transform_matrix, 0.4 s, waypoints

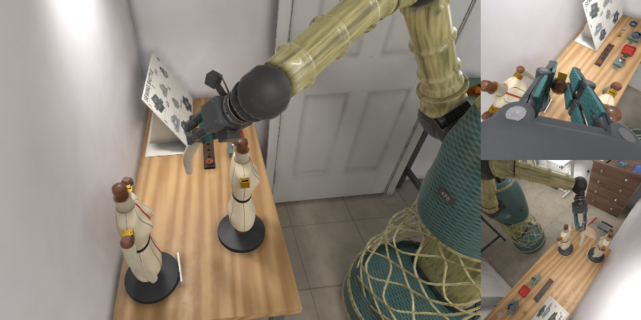R 892 -131 1199, 42 -60 -69, -91 -26 -33, 25. Base. Camera 953 426 1614, -20 -71 -67, -96 27 0
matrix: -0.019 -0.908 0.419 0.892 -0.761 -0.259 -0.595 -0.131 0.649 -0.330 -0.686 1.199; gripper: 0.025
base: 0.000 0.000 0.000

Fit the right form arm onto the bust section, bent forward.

matrix: -0.124 -0.975 0.186 0.854 -0.886 0.024 -0.462 -0.048 0.446 -0.222 -0.867 1.173; gripper: 0.016
